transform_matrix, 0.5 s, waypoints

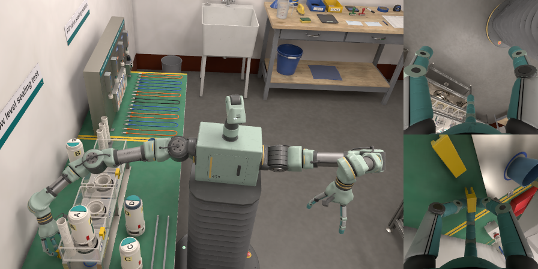R 383 -694 44, 35 30 -89, 68 57 46, 15, tips 0 -16 146, 14 8 146, -11 6 145. L 304 398 390, 0 0 -100, -26 -97 0, 142, tips 0 82 147, 71 -41 147, -71 -41 147. Base. Camera 1221 -51 1447, -78 -5 -63, -10 99 5
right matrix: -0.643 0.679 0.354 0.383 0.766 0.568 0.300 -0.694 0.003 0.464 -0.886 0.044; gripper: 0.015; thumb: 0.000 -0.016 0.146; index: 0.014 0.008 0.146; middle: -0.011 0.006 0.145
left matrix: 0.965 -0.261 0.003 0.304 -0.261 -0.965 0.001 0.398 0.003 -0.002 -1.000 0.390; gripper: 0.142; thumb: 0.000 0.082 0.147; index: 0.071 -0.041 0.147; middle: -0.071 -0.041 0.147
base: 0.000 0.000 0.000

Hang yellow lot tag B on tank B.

right matrix: -0.698 0.640 0.320 0.329 0.716 0.632 0.299 -0.679 -0.011 0.437 -0.899 0.233; gripper: 0.000; thumb: 0.000 -0.009 0.143; index: 0.006 0.002 0.142; middle: -0.005 0.003 0.142
left matrix: 0.965 -0.261 0.003 0.304 -0.261 -0.965 0.001 0.399 0.003 -0.002 -1.000 0.390
